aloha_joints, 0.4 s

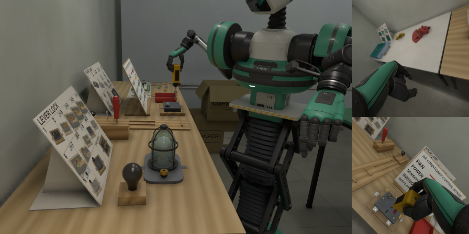R joints -57 11 119 91 89 -101 -51, -183 -628 262, -1 2 -100, 84 -54 -2, 36, tips 15 21 124, 22 71 126, 4 72 126, -12 64 121, -28 67 109. L joints 57 75 -51 127 57 -74 50, 459 258 240, 0 0 -100, -100 0 0, 15, tips 15 -26 125, 15 -68 126, 6 -43 74, -10 -40 66, -21 -39 59. Torso joints 310. Base. Camera 1096 363 488, -76 -58 -31, -62 79 4
[1.001, 1.304, -0.884, 2.215, 1.001, -1.298, 0.876, 0.16, 0.015, -0.026, 0.125, 0.015, -0.068, 0.126, 0.006, -0.043, 0.074, -0.010, -0.040, 0.066, -0.021, -0.039, 0.059, -0.990, 0.189, 2.080, 1.591, 1.545, -1.761, -0.882, 0.38, 0.015, 0.021, 0.124, 0.022, 0.071, 0.126, 0.004, 0.072, 0.126, -0.012, 0.064, 0.121, -0.028, 0.067, 0.109, 0.310, 0.000, 0.000, 0.000]

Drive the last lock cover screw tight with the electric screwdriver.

[1.000, 1.304, -0.885, 2.213, 1.000, -1.295, 0.876, 0.16, 0.015, -0.026, 0.125, 0.015, -0.069, 0.126, 0.006, -0.044, 0.074, -0.010, -0.041, 0.066, -0.021, -0.040, 0.059, -0.958, 0.191, 2.137, 1.600, 1.374, -1.698, -0.673, 0.22, 0.016, 0.050, 0.115, 0.021, 0.053, 0.121, 0.004, 0.061, 0.122, -0.012, 0.061, 0.121, -0.027, 0.067, 0.109, 0.311, 0.000, 0.000, 0.000]
